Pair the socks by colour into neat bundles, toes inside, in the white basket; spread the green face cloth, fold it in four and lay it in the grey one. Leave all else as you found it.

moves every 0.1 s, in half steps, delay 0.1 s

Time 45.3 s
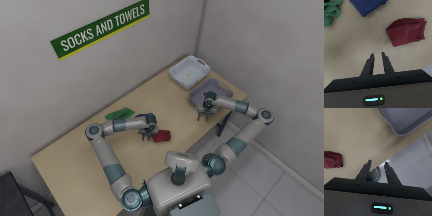C555 R580838461496600500600504496050e661772425 L475849426484599503599516506028e409777397

R345514455499494512500 L348482438498500492500
R345514455499494512500e394460582 L348482438498500492500
R343516455499494512500e382462581 L348484438498500492500
R343518454499494512500e376466578 L348484438498500492500
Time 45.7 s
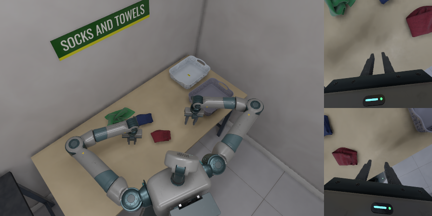C555 R556841455491600499600509499050e647765438 L451846416489599502599511505028e387777376

R345524455501492511500e368476575 L348484438498500492500
R351538456501492511500e363490571 L348482438498500492500
R359550459e357502567 L348482438497500490500
R382556465501496506500e373512555 L349484439497500490500
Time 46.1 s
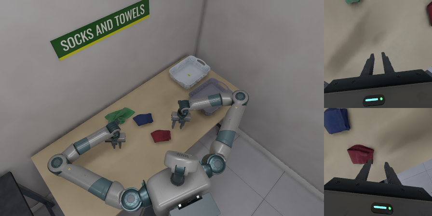C555 R532845448487599499599514503050e627760450 L426844407494600501600506505028e371778350

R408550472500496504500 L354484441498500492500
R445534483 L376486448499500494500
R471518492 L401488458500500496500
L437490473
